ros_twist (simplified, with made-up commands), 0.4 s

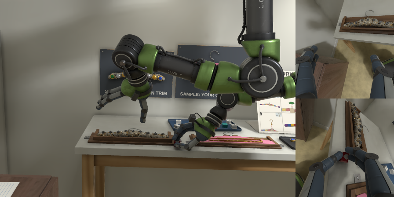R 399 95 27, 75 35 -56, 66 -46 60, 8, tips 0 -13 145, 12 9 145, -12 15 147. L 415 339 169, 65 -2 -76, -45 -82 -36, 126, tips 0 75 145, 12 -74 147, -12 -74 147. Base. Camera -402 922 422, 75 -63 -20, -64 -77 4

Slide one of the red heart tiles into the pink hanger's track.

right_twist: {linear: {x: -0.016, y: -0.047, z: 0.071}, angular: {x: 0.06, y: 0.07, z: 0.04}}
right_gripper: {position: 0.000}
right_thumb: {thumb_x: 0.000, thumb_y: 0.000, thumb_z: 0.000}
right_index: {index_x: 0.000, index_y: 0.000, index_z: 0.000}
right_middle: {middle_x: 0.000, middle_y: 0.000, middle_z: 0.000}
left_twist: {linear: {x: 0.000, y: 0.000, z: 0.000}, angular: {x: 0.00, y: 0.00, z: 0.00}}
left_gripper: {position: 0.126}
left_thumb: {thumb_x: 0.000, thumb_y: 0.000, thumb_z: 0.000}
left_index: {index_x: 0.000, index_y: 0.000, index_z: 0.000}
left_middle: {middle_x: 0.000, middle_y: 0.000, middle_z: 0.000}
cmd_vel: {linear: {x: 0.000, y: 0.000}, angular: {z: 0.000}}
